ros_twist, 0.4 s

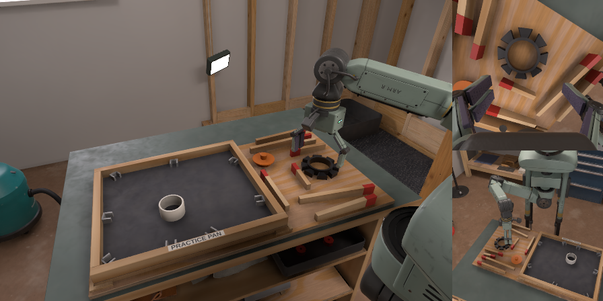R 581 -194 82, -1 1 -100, -98 -19 1, 115. Base. Camera 157 365 545, 71 -45 -55, -55 -83 -3

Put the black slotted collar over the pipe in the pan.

twist: {linear: {x: 0.032, y: -0.086, z: -0.047}, angular: {x: 0.00, y: 0.00, z: -0.22}}
gripper: {position: 0.115}
cmd_vel: {linear: {x: 0.000, y: 0.000}, angular: {z: 0.000}}
